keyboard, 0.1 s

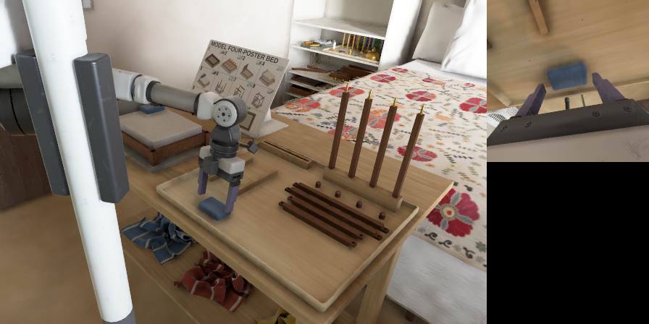R -44 524 743, -13 98 -13, 72 0 -69, 90. Base. Camera 571, 2 49 87, 100 -5 0

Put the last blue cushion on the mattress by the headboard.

> f6
